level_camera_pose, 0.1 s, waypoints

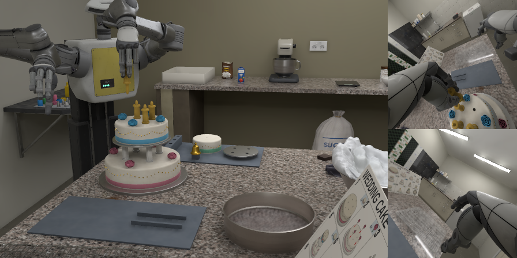R -407 225 1123, 12 82 -56, 18 -57 -80, 89, tips 10 -2 134, 26 103 135, 7 104 135, -11 44 71. L -221 172 1335, 0 100 0, -24 0 97, 10, tips 16 -34 134, 26 -58 136, 7 -62 135, -11 -47 60. Base. Camera 547, 0 26 96, 100 1 0
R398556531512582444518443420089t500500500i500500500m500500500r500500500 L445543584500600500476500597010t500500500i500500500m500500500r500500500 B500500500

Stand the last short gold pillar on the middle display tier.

R398556531512582445517443419088t500501500i500499500m500499500r500500499 L445555585500600500476500597000t496489497i498506498m500505498r500501500
